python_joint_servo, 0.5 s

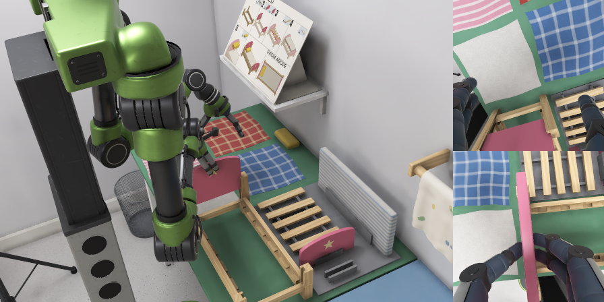R joints -63 -11 122 2 -69 146, 295 107 239, 35 -4 -94, -2 -100 4, 6, tips 0 -12 145, 12 11 146, -12 11 146. L joints 16 -17 129 25 -80 142, 394 261 235, 0 0 -100, 90 -43 0, 126, tips 0 75 145, 12 -74 147, -12 -74 147. Torso joints 763. Base. Camera -116 -1121 1292, 28 74 -61, 91 -41 -8
right.servo_j([-1.103, -0.193, 2.137, 0.029, -1.206, 2.551])
right.gripper.move(0.006)
right.move_thumb(0.000, -0.012, 0.145)
right.move_index(0.012, 0.011, 0.146)
right.move_middle(-0.012, 0.011, 0.146)
left.servo_j([0.272, -0.294, 2.244, 0.439, -1.405, 2.479])
left.gripper.move(0.126)
left.move_thumb(0.000, 0.075, 0.145)
left.move_index(0.012, -0.074, 0.147)
left.move_middle(-0.012, -0.074, 0.147)
torso.move(0.763)
base.move(0.000, 0.000, 0.000)

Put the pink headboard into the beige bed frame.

right.servo_j([-1.100, -0.204, 2.106, 0.031, -1.162, 2.548])
right.gripper.move(0.000)
right.move_thumb(0.000, 0.007, 0.136)
right.move_index(0.012, -0.009, 0.137)
right.move_middle(-0.012, -0.008, 0.138)
